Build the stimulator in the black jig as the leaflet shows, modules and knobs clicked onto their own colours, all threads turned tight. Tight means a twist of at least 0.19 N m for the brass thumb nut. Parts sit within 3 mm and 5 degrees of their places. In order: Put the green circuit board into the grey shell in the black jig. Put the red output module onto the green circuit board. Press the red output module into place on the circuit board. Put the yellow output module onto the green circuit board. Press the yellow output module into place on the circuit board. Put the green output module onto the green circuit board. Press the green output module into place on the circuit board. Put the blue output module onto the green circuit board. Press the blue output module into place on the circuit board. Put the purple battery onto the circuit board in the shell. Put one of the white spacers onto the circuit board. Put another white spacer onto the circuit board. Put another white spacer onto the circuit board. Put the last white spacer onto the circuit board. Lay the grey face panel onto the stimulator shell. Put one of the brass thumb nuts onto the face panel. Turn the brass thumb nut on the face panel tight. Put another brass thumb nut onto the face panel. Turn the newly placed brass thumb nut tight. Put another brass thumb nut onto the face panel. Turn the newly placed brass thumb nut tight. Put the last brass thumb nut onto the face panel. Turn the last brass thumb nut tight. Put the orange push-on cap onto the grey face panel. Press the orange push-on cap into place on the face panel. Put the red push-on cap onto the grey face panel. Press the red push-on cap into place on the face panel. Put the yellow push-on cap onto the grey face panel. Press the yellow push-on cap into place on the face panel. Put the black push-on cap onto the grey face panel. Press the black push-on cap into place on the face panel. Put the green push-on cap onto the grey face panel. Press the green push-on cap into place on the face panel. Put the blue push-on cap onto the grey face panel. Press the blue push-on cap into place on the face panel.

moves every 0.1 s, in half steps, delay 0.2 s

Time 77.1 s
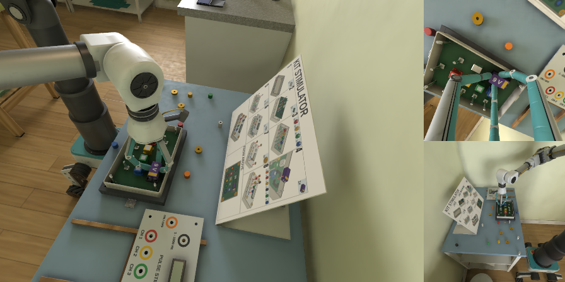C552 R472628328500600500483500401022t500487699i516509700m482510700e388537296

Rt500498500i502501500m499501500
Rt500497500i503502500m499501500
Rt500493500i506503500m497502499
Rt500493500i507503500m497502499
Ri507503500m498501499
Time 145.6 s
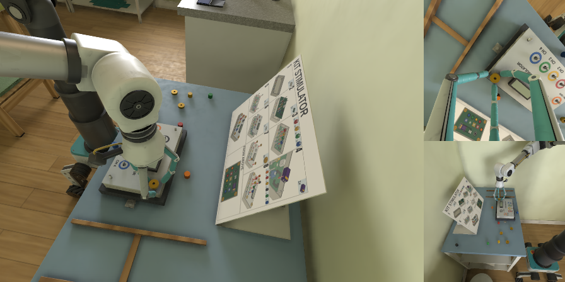C552 R474622311500600500479500598033t500477700i520512699m480512699e393512289

R499498503500354500500
R499496503500354500500
R497498504500352500500t500504500i498498500m502499500
R498498501500352500500t500506500i496497500m504498500
R496498502500360500500t500506500m504498500e502492499
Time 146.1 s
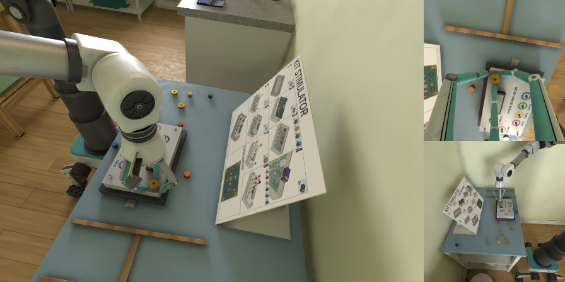C552 R474622311500600500405500531032t500477700i519511699m480511699e394511289

R498498501500400500500t500505500i496498500m504498500
Ri496498500m504498500
Rt500503499i497499499m503498499
Rt500507497i492495497m509495497
Rt500511496i488492495m515493494
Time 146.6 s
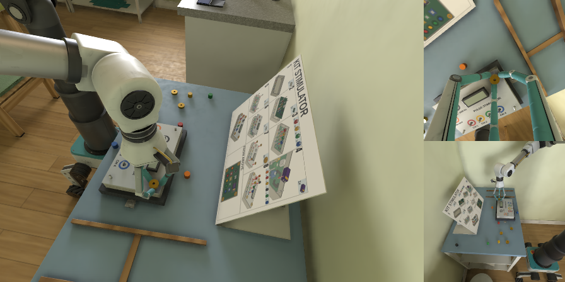C552 R474623311500600500406500467022t500484700i514509700m483509700e394510289

Rt500511496i487492495m516493494
R498496501500526500500
R498496501499574498500t500511496i486491494m517493494
R498496501499618498500t500510497i487492495m515494495
R496496502500644500500t500511496i485492494m517491494e497502499
R497496504500652500500t500513496i482494494m517487493
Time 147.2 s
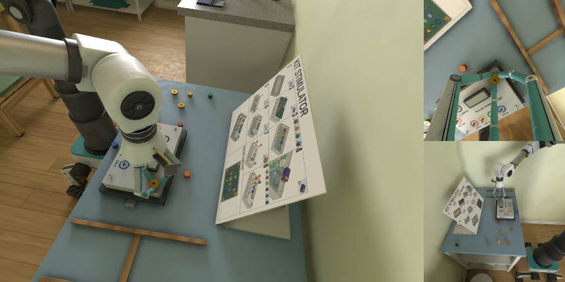C552 R474623311500600500401500489019t500486699i514506699m485510699e393511289

R499496503500656500500t500509497i485499495m512487494
R500496504500656500500
R497496504500656500500i484500495m511486494
R500496504500656500500
R499496503500658500500e498506501
